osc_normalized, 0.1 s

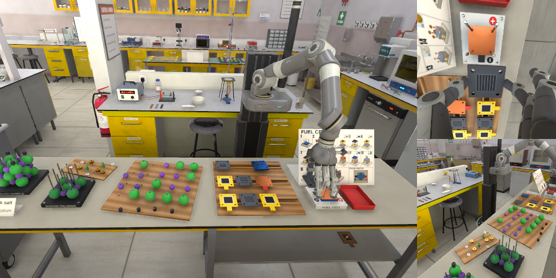R 696 122 134, 4 0 -100, 100 2 4, 73, tips 0 -50 176, 30 98 175, 0 46 178, -30 104 173. Base. Camera 1484 -381 775, -87 3 -49, 1 100 3

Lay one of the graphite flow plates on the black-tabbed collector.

[-0.022, 0.132, 0.057, 0.000, 0.000, 0.000, 0.24, 0.000, 0.000, 0.000, 0.000, -0.008, 0.003, 0.000, 0.000, 0.000, 0.000, 0.000, 0.000, 0.000, 0.000, 0.000]
